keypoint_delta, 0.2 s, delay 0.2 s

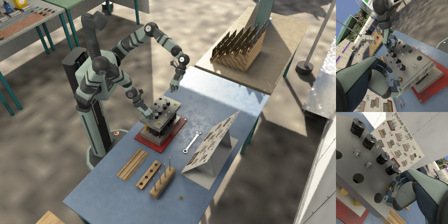R -138 1230 1077, 0 100 0, 84 0 -54, 5, tips 15 26 90, 15 52 91, 6 36 59, -8 34 53. L 23 1147 1238, 0 100 0, 50 0 86, 15, tips 14 -20 91, 14 -58 91, 5 -37 63, -8 -34 55. Base. Camera 1428, -1 74 68, 100 1 0

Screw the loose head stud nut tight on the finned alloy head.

R500500501516501505485501494t501508496i502492496m500500496r500500498 L500500501498500496503500504t499500499i500500501m500500500r500500499 B500500500
